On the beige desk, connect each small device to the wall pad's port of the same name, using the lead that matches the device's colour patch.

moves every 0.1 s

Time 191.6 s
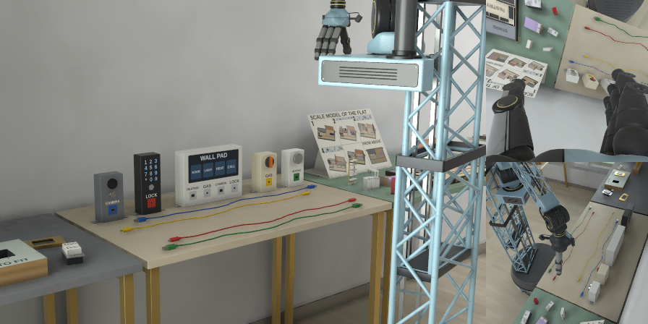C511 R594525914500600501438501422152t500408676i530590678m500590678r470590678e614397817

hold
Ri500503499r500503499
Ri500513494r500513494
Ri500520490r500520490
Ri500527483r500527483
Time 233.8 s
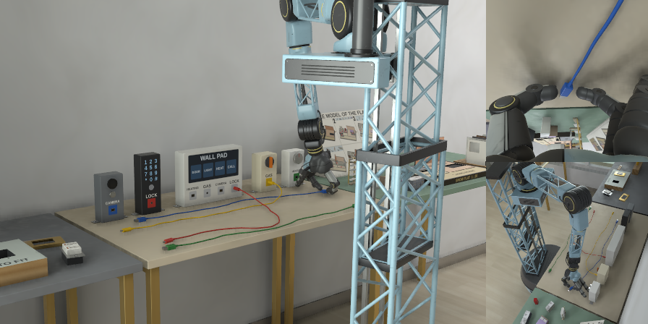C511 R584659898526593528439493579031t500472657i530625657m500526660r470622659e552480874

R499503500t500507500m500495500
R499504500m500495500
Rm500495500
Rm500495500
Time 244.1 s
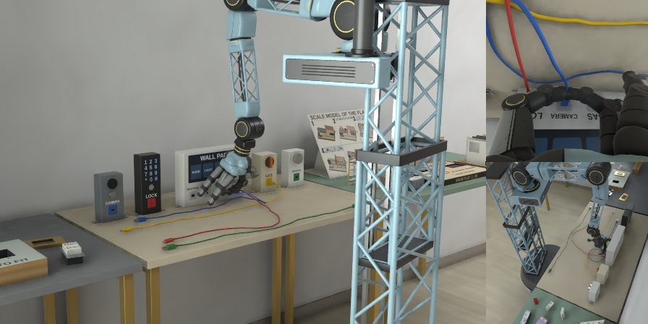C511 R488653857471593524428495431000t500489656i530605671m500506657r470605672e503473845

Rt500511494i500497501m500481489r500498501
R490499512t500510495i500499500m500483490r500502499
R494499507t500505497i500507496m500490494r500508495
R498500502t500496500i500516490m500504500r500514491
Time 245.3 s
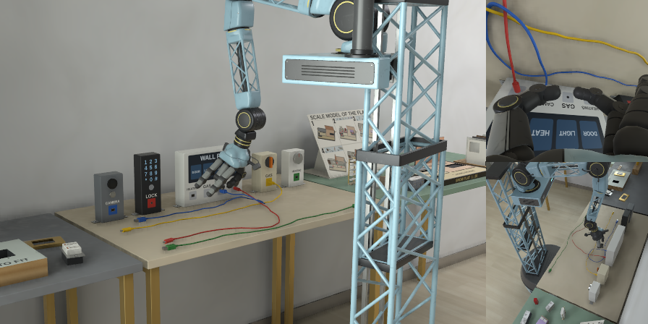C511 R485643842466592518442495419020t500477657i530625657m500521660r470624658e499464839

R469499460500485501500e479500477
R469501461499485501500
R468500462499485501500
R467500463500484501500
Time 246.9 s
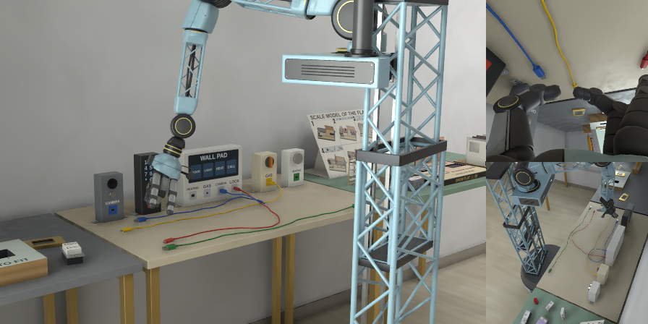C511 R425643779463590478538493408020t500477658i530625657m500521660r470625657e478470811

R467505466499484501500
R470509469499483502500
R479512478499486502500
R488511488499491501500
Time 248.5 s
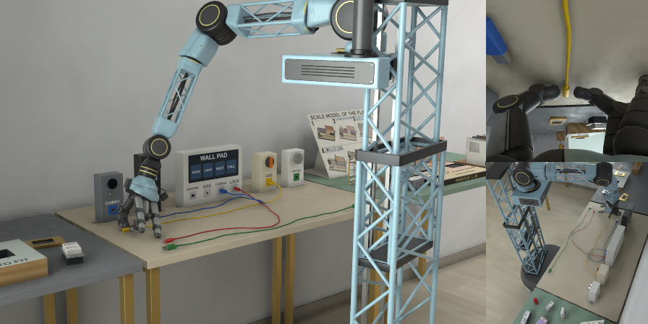C511 R411659766470590468562493422022t500476658i530625657m500521660r470625657e481498820

R500501500t500502500m500498500
R500503501t500505500m500495500
R500505501
Rm500495500
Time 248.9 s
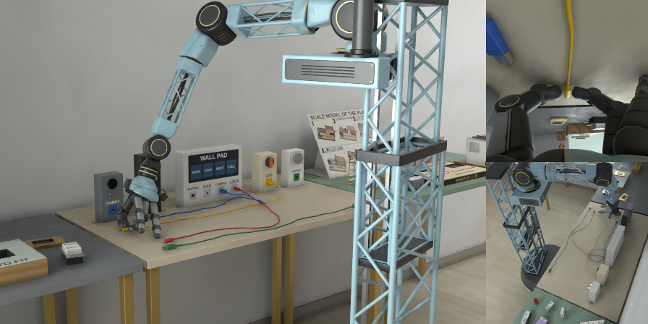C511 R410660766469590468562494422015t500480657i530625657m500518660r470625657e481498820

Rt500502501m500495500
Rt500502501m500495500
Rt500502501m500495500
Rt500503501m500499500
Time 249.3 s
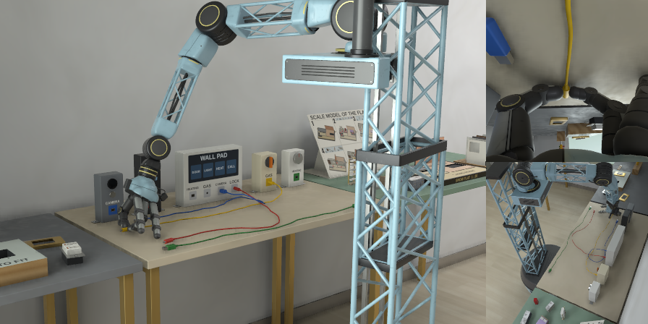C511 R410660767469590468562494422008t500482657i530625657m500513660r470625657e481498820

R501505498t500501500i500499501m500495497r500499501
Ri500497503r500497503
Rt500501500i500495504m500494497r500496503
R501505498i500496503m500495498r500498502
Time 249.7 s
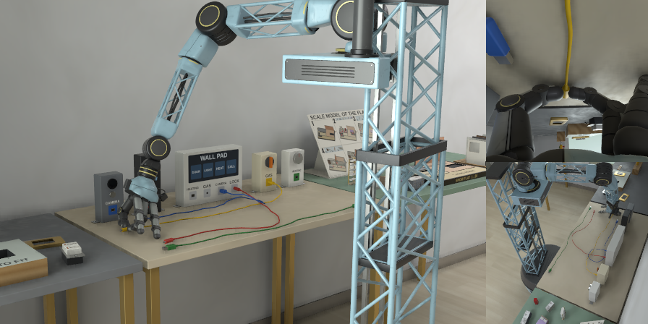C511 R410660766469590468562494422007t500482656i530624658m500512659r470622659e481498820

R501506499r500498501
Ri500495504r500497502
hold
Rt500502501m500495498r500498502
Rt500503500i500495505m500494497r500498502
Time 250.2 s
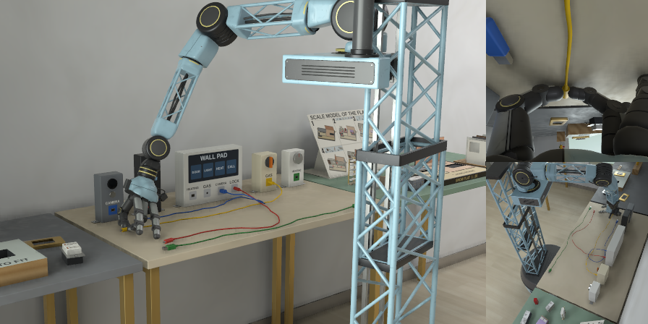C511 R410660766470590468562493422006t500482656i530623658m500512660r470618662e481499821

Rt500502500i500496503m500495498r500498501
R501505498t500501500i500499500m500498499r500500499
R501504498t500499500i500501499m500501500
R501503499
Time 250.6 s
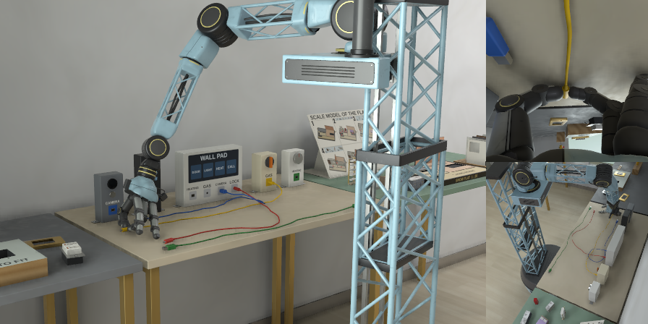C511 R410660766471590468562492422008t500481655i530622659m500513660r470618662e482500822

R501502499t500499500m500501500
Rt500498501m500501500r500501500
R500502498t500497501m500503500
Rt500496501
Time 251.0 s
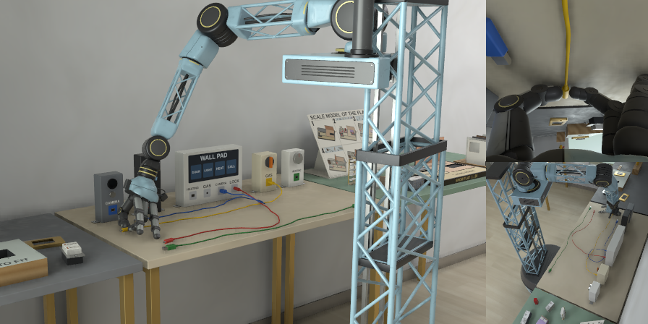C511 R411660766470590468562492422011t500480655i530623659m500515660r470619661e482499821

R499503499i500502498
Rt500496501
Ri500502498
hold
Rt500497502i500502497
Rt500499504m500499501r500506495
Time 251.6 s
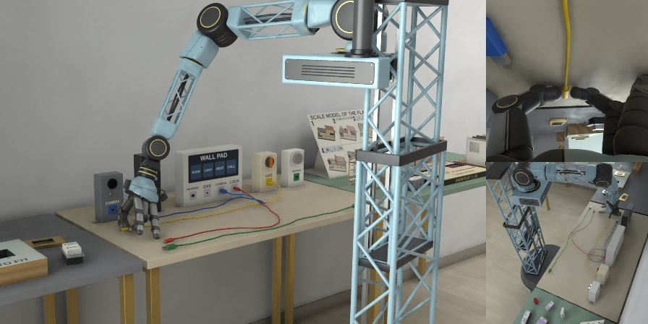C511 R411660766470590468562492422014t500479654i530623658m500516659r470619662e482500821

R500505499t500503504i500502498m500496501
R500506499
R500507499t500503503m500495500
R500507498t500503502m500499500
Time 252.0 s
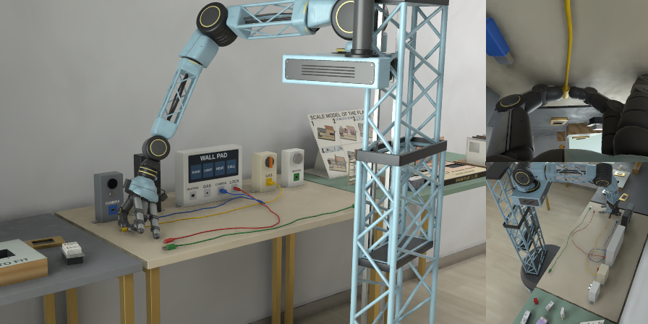C511 R410660767470590468562493422008t500482656i530624658m500513660r470624657e481499821

R501506498t500505498i500499501m500487492r500497502
Rt500513493i500496504m500475483r500493506
Rt500520488i500492507m500466473r500493506
Ri500490508r500492506
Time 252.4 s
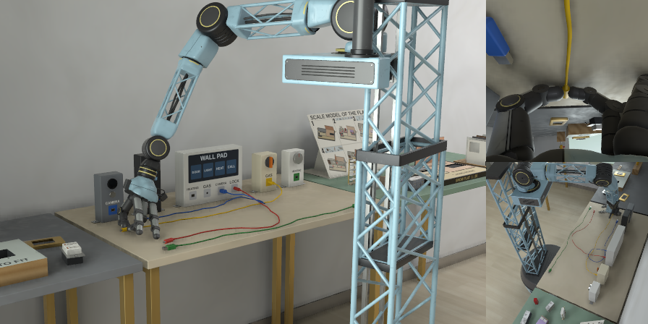C511 R410660766470590468562493422006t500482656i530623659m500512660r470618663e481499821

Rt500521488m500465473r500492506
R500506498r500492506
Rt500522487r500492505
Rm500466472r500492505
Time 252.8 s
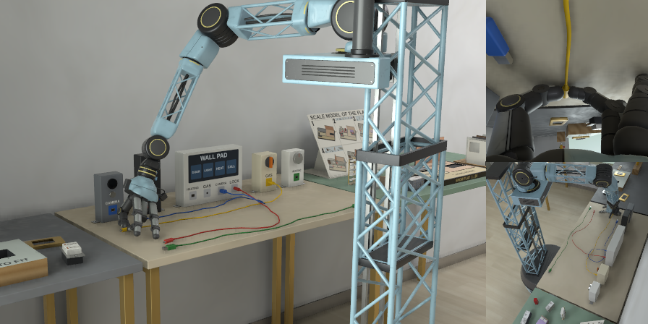C511 R410660766470590468562492422006t500483656i530621660m500511660r470608670e482500822

Rr500492505
Rm500465471r500492504
Ri500505495r500509494
Ri500509492r500521485
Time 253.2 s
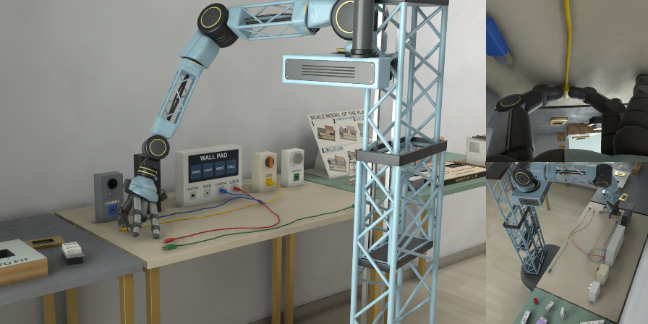C511 R410660766470590468562492422006t500483656i530623658m500512660r470607670e482500822

Ri500511489r500521485
Ri500505495r500514488
Ri500498502r500507494
Ri500495505
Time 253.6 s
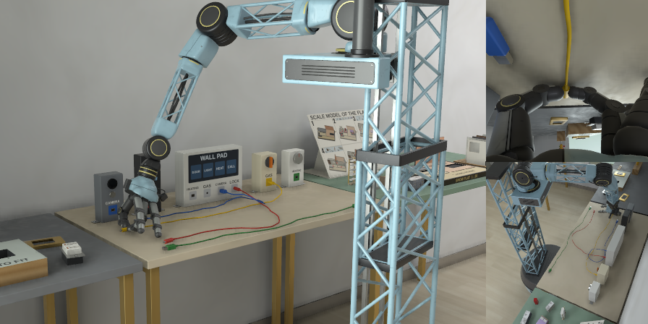C511 R410660766469590468562493422006t500483656i530628653m500512660r470626656e481499821

hold
hold
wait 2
R500504498
R501500498
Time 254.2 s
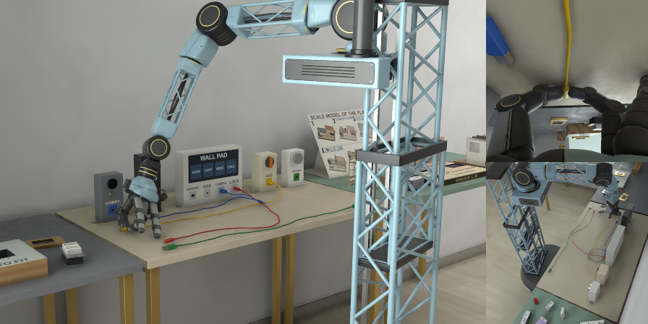C511 R410660766469590468562493422005t500483656i530626656m500511661r470626655e481499820

R502493499500503500500
R504485502500506500500
R511476510500510500500
R521472520500515499500
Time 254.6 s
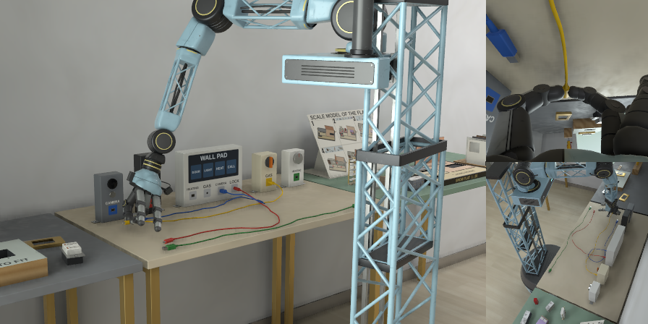C511 R414652769466590472553493415005t500483657i530626656m500512661r470626655e478488815

R529476528500518499500
R535484533501518499500
R538490536501518499500e499474489
R538492536501518500500e502479496
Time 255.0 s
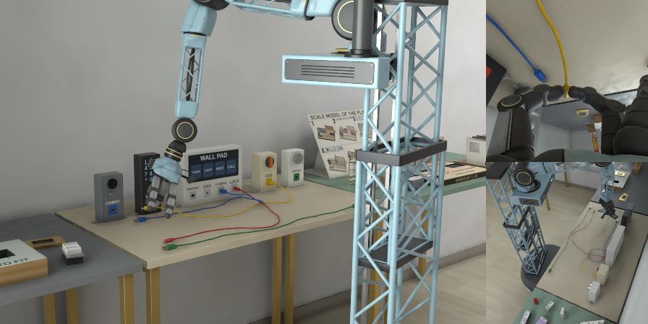C511 R428645784460590482527493404005t500483657i530626656m500512661r470626655e477471809

R537495535501519500500e502486498
R535498532501519499500e501491498
R533499531501519499500e502494501
R533500530501519499500e502497503
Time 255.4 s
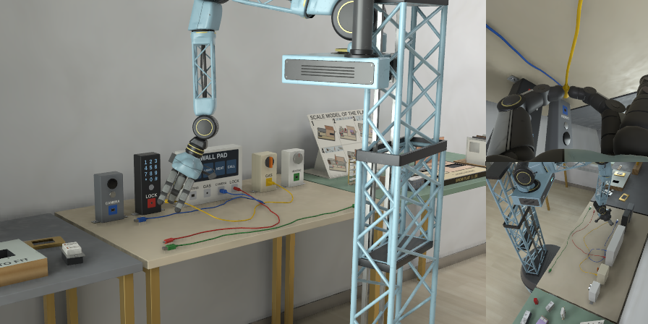C511 R443644798457590495499494400005t500483657i530626656m500512661r470626655e478467810

R533500529501519499500e503499505
R532501529501518499500e504500508
R533501529501518499500e505502509
R534501531501519500500e506502512
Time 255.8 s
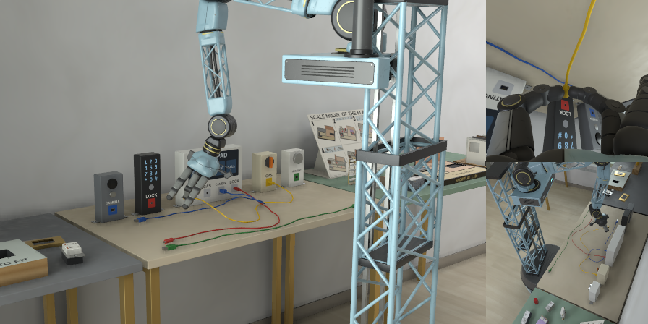C511 R458644811458590507472494404005t500483657i530626656m500512661r470626655e480467814

R534501532501519500500e508503515
R534502533501518499500e510504518
R535503535501518499500e511505519
R535504536501519500500e512506521
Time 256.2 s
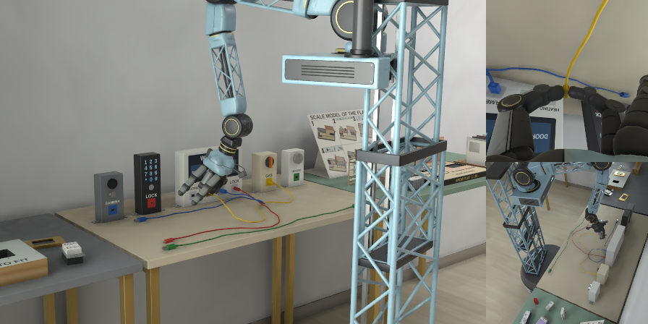C511 R473645826462590519446495416005t500483657i530626656m500512661r470626655e485468822

R530509536501519499500e511512519
R522515536501518499500e509516517
R510518529501514499500
R501517520501509500500
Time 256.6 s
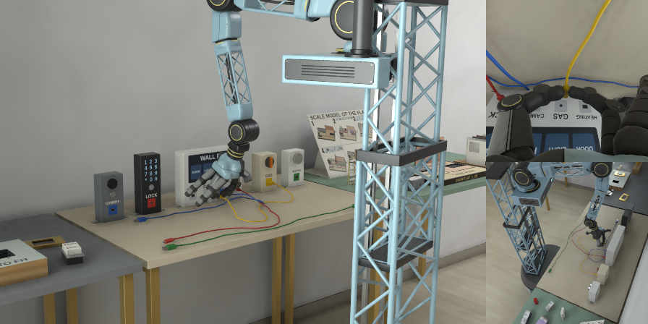C511 R480651840468590528428496431005t500483657i530626656m500512661r470626655e489474830

R497510510
R499504503
R500500501500500500500
hold
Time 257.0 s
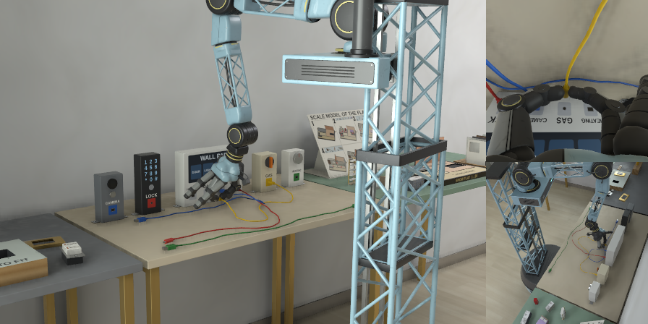C511 R480653842468590529426496432005t500483657i530626656m500512661r470626655e489477830

R499499501
R492496509500500499500
R486492517
R486493517499500499500
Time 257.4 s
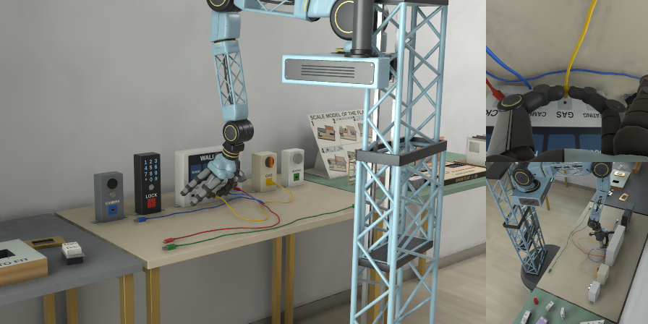C511 R476651846469591529426497432005t500483657i530626656m500512661r470626655e489474830

R490497512
R494499507
R496500505
R497500504
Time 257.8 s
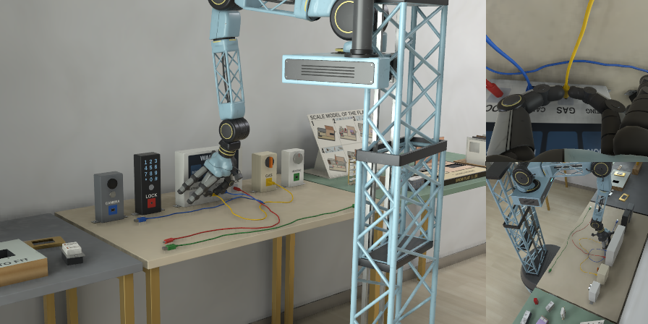C511 R474651849470591528426497432005t500483657i530626656m500512661r470626655e490473831

R498500503
R497500503
R496500504
R497500505
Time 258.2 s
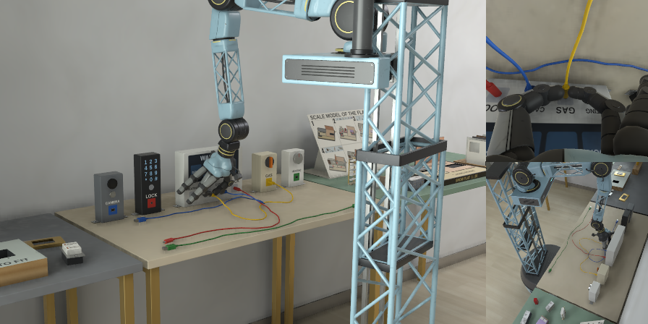C511 R473651850470591528427497432005t500483658i530626656m500511661r470626655e490473831

R497499505
hold
R497499505
hold
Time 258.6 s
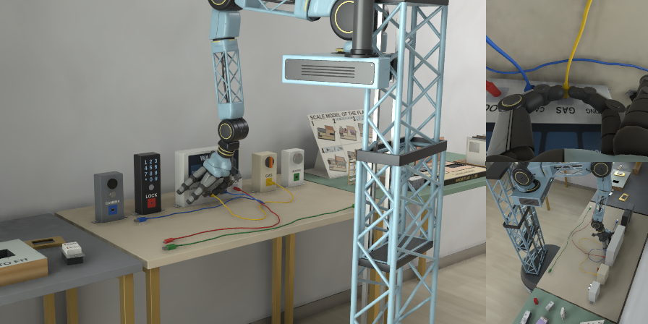C511 R473651850470591528427497432005t500483658i530626656m500511661r470626655e490473831

hold
R498499503t500512493m500478486
R499500501t500501499m500497499
R499500500t500499500m500501500e501501501
R500500500e501500501
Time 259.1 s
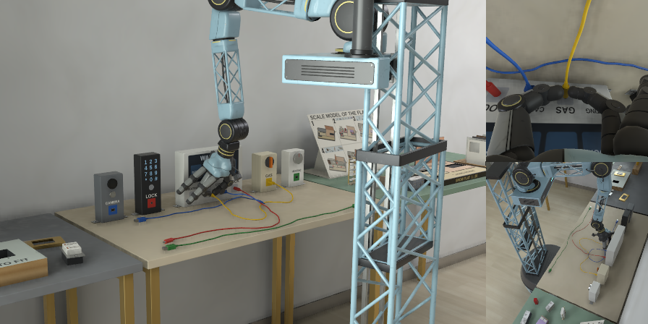C511 R473651850470591528426497432006t500482658i530626656m500512661r470626655e490473831

Rt500499500e500500500
R501500499t500498500m500501500
R505501495499500499500t500495500m500505500
R509503492498499499500t500497500m500507499r500499501
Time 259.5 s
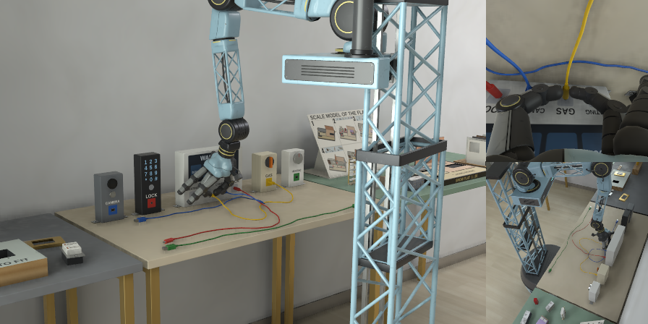C511 R474651849470591528426497432010t500481657i530626656m500514661r470626655e490473831

R510505491497499499500i500499501m500504499
R509506493497499499500t500501500r500499501
R505504496
hold
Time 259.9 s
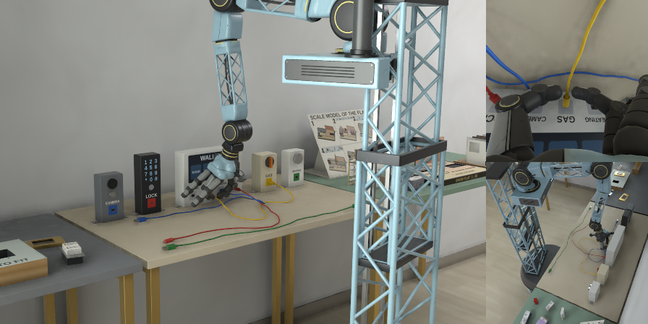C511 R477654846471593524427495431015t500480657i530625657m500518660r470625656e492474833

hold
hold
R500500500499500500500t500502501m500498500
R499500500498500501500t500505501m500495500
R499500500t500505500m500495500e509501511
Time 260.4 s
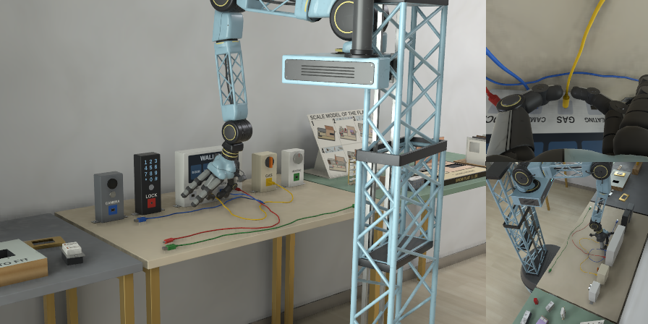C511 R477654846471593523427494432011t500482658i530625657m500516660r470625656e493474834

Rt500505500m500495500e505501506
R499500499500500501500t500504500m500495500
R499500499t500504500m500495500
R499497500501500499500t500504500m500494500
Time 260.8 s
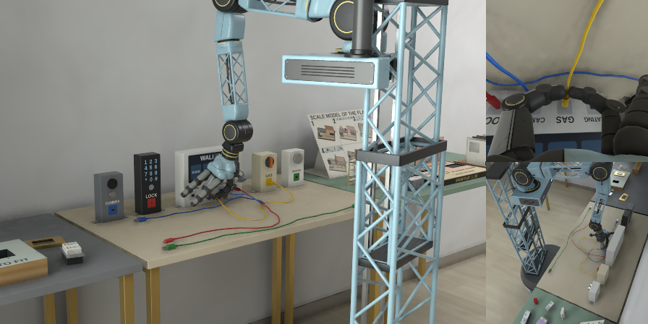C511 R476654846470592523427493432001t500486659i530625657m500511661r470625656e494475836

R498495501502500498500t500500499m500494499
R496496502t500505497i500499501m500491495r500498502
R495498505t500514490i500494505m500478484r500493506
R495499508t500522484i500493506m500468473r500493506
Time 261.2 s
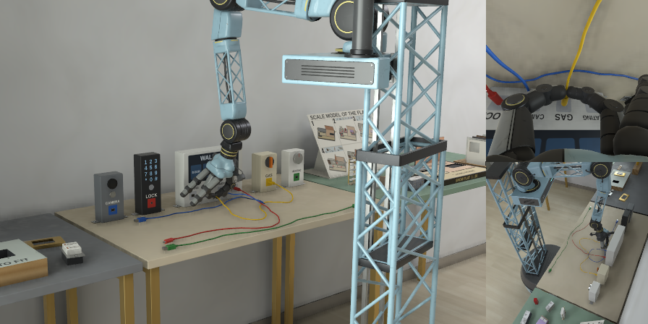C511 R476653846472593524427496431000t500487658i530623658m500508660r470623659e492473833

R493499509t500523483i500492506m500466471r500492506
R491499510t500522485i500492506m500467473r500492506
R492499510t500518488i500492506m500471478r500492506
R490498512t500516490i500492505m500474481r500492505
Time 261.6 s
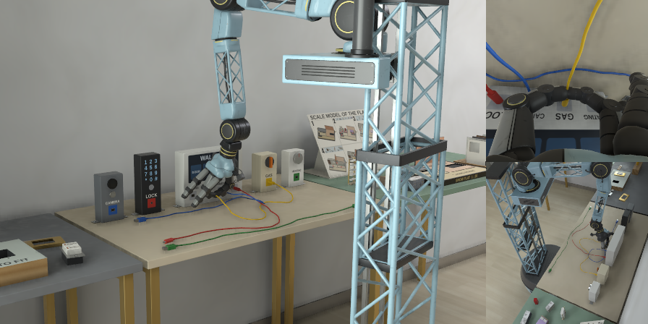C511 R476652846472593524427496431000t500490656i530613666m500506658r470613666e492473833

R488499513t500514491i500492505m500476484r500492505
Rt500512493i500492505m500479487r500493504
Rt500510495i500495503m500482490
Rt500508496i500499500m500485492r500499500
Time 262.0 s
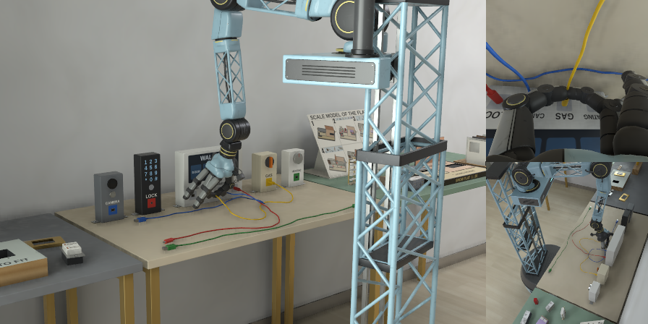C511 R476652846472593524427496431000t500490656i530603672m500507658r470604672e492473833

R489499513t500506498i500504498m500488495r500503498
R490499513t500505498i500506497m500490496r500505497
R494500507t500501499i500508495m500496498r500508495
R499500502t500494501i500512491m500506501r500512492
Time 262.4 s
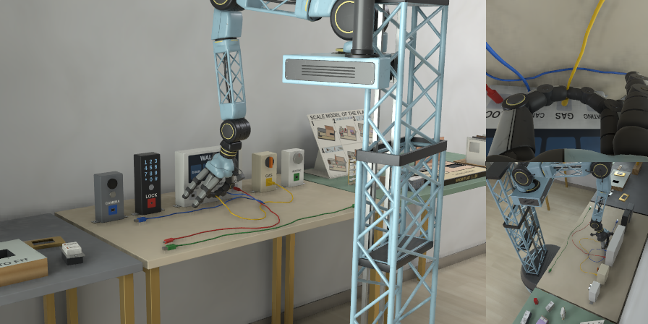C511 R475652846471593525427496431000t500489656i530609669m500507658r470609669e492473832

R501501500t500489502i500514489m500512501r500515489
R503499498t500489502i500512491m500512501
R505491493499502499500t500492501m500510501r500507494
R509483489500505500500t500496500m500504501
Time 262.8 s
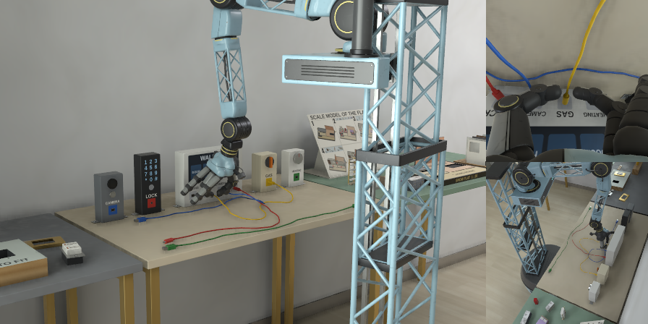C511 R477650845472593525426495433020t500478658i530625657m500521660r470624658e491472832

R522478486500510500500t500499500
R536477486500514500500m500499500e505479500
R546484491500515500500e510489509
R552494496500515500500e513501516
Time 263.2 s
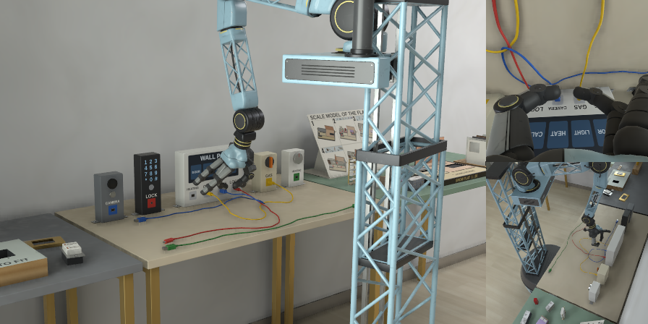C511 R493642840477593530414495449020t500477658i530625657m500521660r470625657e493464832

R554499499500515500500e516507521
R553500500500515500500e518509523
R554501501500515500500e519510524
R554501501500516500500e522513525
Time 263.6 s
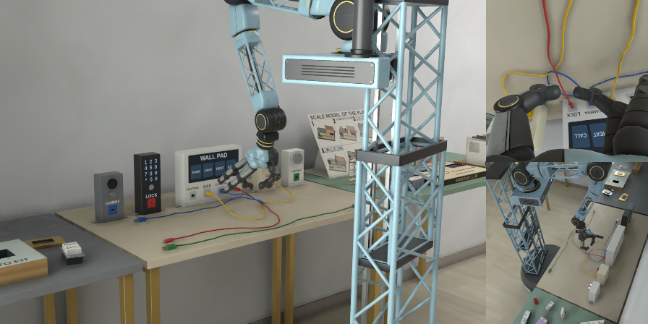C511 R517642840484593534405494470020t500477658i530625657m500521660r470625657e501468842

R553500501500517500500e525512526
R553500501501517499500e527513526
R553500500501518499500e529514526
R553500500500518500500e531514525
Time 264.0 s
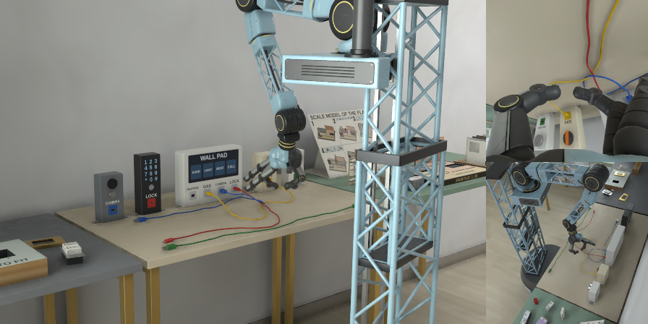C511 R540642841493592538400494496020t500477658i530625657m500521660r470625657e513474854

R553500501500518500500e535512526
R553501500500518500500e536512525
R552500501500518500500e539512523
R553500500500517500500e542510523
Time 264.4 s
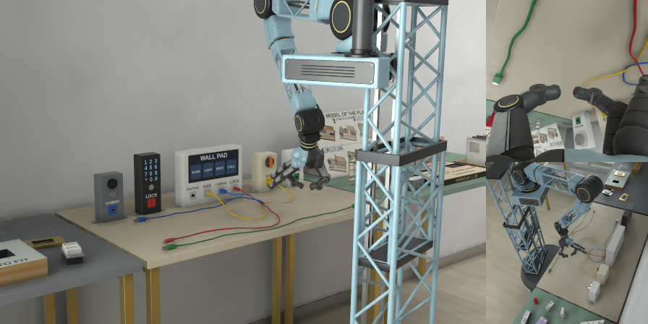C511 R563642841503592538403494523020t500477658i530625657m500521660r470625657e530479865

R553500500500517500500e546509522
R553501501500516500500e548509520
R552501501500516500500e548506518
R552502500500516500500e550506516
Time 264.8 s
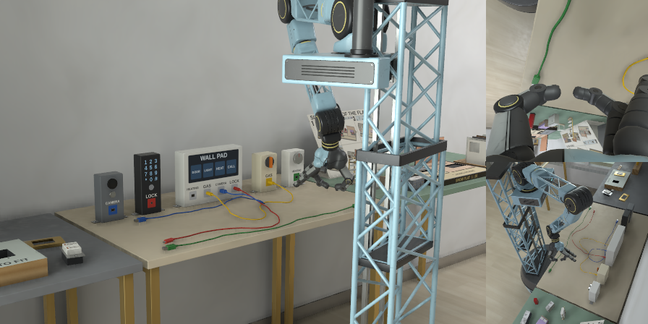C511 R586643842512592536411493546020t500477658i530625657m500521660r470625657e550482874

R551505500500517500500e552506514
R548509500500517500500e548508511
R534512501500514500500e536509507
R519512501500510500500
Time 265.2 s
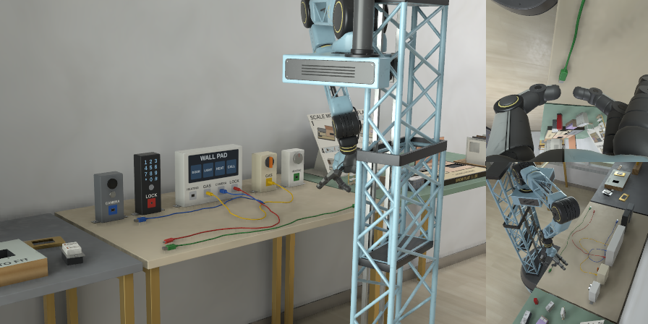C511 R603646842518593533423493563020t500477658i530625657m500521660r470625657e571486879

R508507499
hold
R500500500
hold
hold
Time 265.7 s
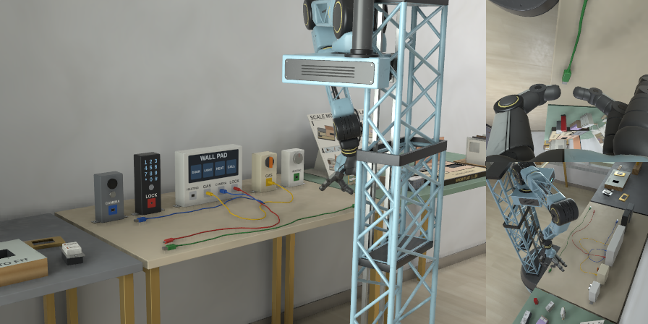C511 R605648842520593532425493566020t500477658i530625657m500521660r470625657e573487879

hold
R500502500t500497500m500503500
R500504501500501500500t500496500m500504500
R500506501
